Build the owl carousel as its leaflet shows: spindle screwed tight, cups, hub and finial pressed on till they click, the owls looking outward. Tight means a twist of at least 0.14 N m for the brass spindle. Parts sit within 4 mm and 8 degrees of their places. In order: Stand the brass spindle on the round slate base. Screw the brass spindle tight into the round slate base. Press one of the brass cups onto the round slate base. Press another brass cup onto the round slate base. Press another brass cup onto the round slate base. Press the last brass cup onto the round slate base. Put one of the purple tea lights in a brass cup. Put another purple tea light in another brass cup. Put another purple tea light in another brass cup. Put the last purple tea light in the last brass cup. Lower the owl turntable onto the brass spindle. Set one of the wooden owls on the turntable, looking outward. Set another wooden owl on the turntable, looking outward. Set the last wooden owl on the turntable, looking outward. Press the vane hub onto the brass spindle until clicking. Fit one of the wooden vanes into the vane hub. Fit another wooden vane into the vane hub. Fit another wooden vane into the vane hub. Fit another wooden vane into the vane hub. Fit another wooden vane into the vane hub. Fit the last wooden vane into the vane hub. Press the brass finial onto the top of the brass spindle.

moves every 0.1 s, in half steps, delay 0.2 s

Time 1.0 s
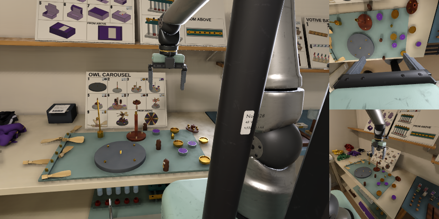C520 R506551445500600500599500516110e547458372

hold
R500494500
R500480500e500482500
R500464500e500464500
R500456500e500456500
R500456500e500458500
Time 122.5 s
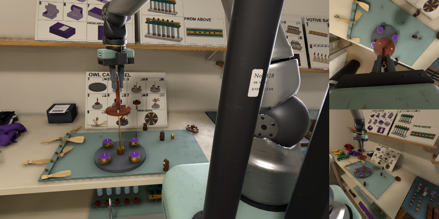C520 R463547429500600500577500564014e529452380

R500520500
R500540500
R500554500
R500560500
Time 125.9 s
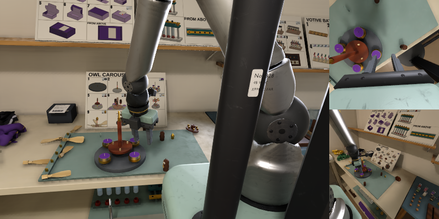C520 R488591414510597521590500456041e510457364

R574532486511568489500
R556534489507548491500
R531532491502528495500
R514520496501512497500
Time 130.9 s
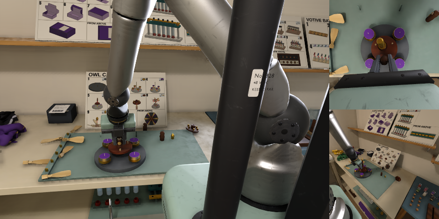C520 R464598422493593536598499522021e498466364

R498510501
hold
R500500500
hold
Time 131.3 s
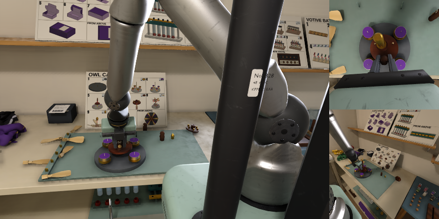C520 R464601422492593536597499523021e496468365

R500502500
R500506500500504500500
R500510500500506500500
R500508500
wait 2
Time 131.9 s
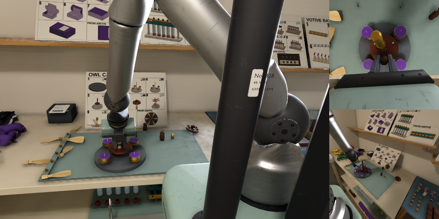C520 R464602422493593536598499521021e495469364

hold
R500502500500500500515
R500502500500500500513
hold
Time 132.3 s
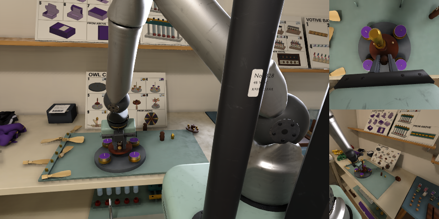C520 R464602422493593536598499520021e494469364

hold
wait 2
R501480491
R506460482500502500500
R520446485500510500500
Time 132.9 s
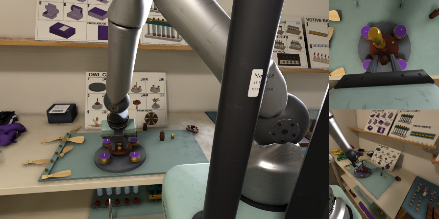C520 R464602422493593536598499520034e494469364

R536444498500522500508e547460487
R562462517500538500500e535472496
R583484536500554500500e516490506
R593496545500564500500e504500514
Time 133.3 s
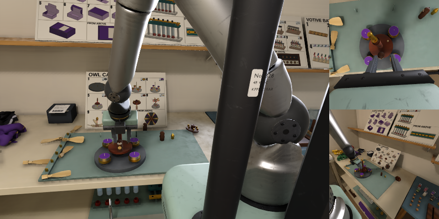C520 R468592420496593537599500512042e503461361

R594496547502570499500e500504520
R591498550501574497500e494510531
R584502555500576500500e489516541
R575508564500578500500
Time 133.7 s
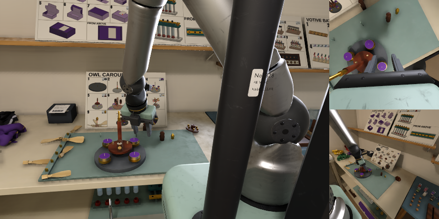C520 R488589429513593535594500466042e505460363

R561514572500576500500
R537520582500574500500
R515524587500570500500
R499530585500562500500
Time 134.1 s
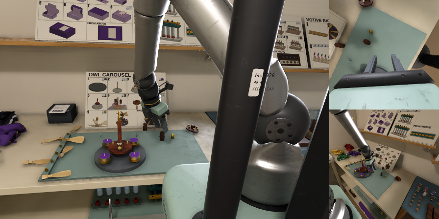C520 R504591442530593522559500419042e502466375

R492536579502552499500
R494536557502536499500
R496534532500520500500
R497520514501508502500
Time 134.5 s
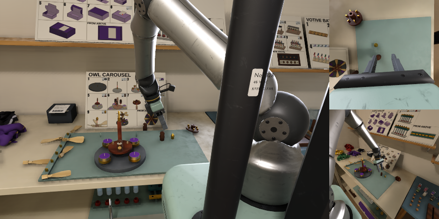C520 R506597461537593505514500401042e495482393

hold
hold
hold
R499514498500516500500
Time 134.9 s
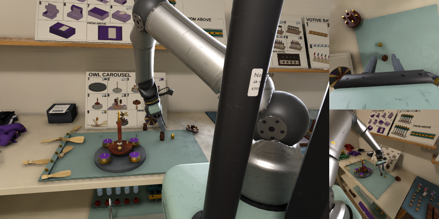C520 R505602466537593501504500400042e494488398

R498528496500530500500
R499542498499520498500
R502546499
R500542500
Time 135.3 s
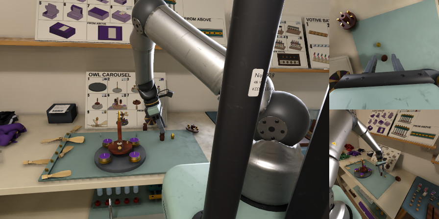C520 R505605465537593497493500400042e493491399

R500532500501500502500
R500516500
R500506500
hold
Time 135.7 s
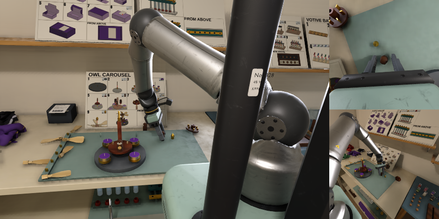C520 R505614465537593496490500400042e491497402

hold
R500498500500500500474
hold
hold
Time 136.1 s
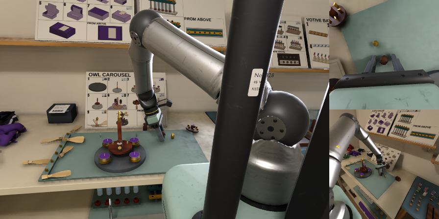C520 R505615465537593496490500400042e491497402

hold
hold
R500500500500500500494
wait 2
R500476500
R500454500
R500464500
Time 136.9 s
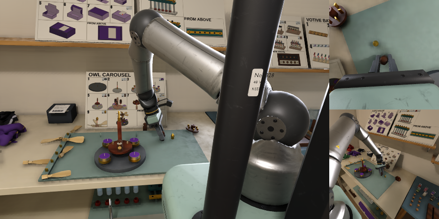C520 R505615465537593496490500400021e491497402

hold
R500500500
hold
R497498499
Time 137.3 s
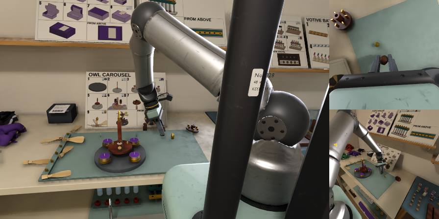C520 R505608465537593496490500400021e492493401

R479494492
R460486482500496500500
R435476471500494500500
R419470463500492500500
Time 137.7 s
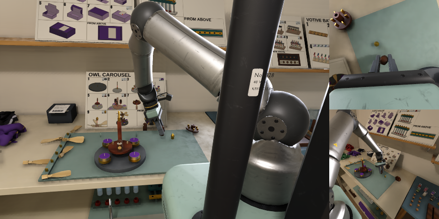C520 R503607464537593496490500400021e492493400

R410470458500490500500
R408470459500488500500
R408468459500488500500
R408468457500488500500
